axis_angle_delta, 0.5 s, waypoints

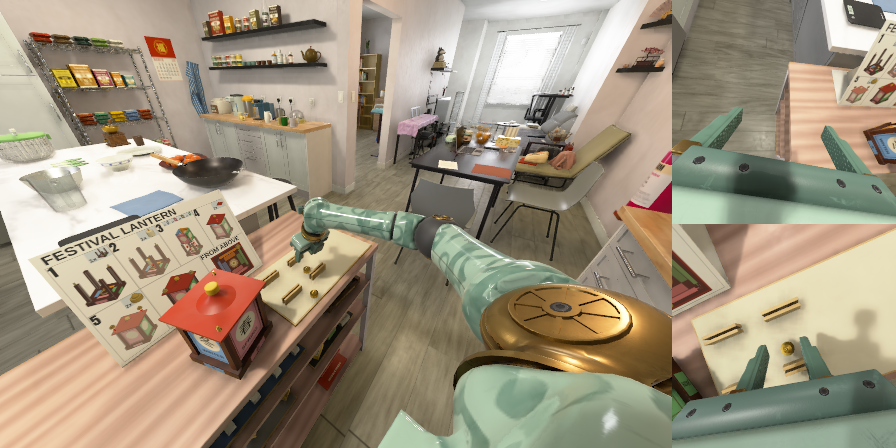R 612 -390 85, 40 -1 -92, -1 -100 1, 44. L 466 372 293, 67 0 -74, 0 -100 1, 110. Base. Head -45 33. Camera 138 -63 573, 59 -59 -54, -71 -71 0

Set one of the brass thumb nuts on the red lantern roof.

right position: 0.0 -0.2 -0.4; rotation: 0.00 0.05 1.00 0.5
left position: 0.0 0.0 0.0
base: 0.0 0.0 0.0
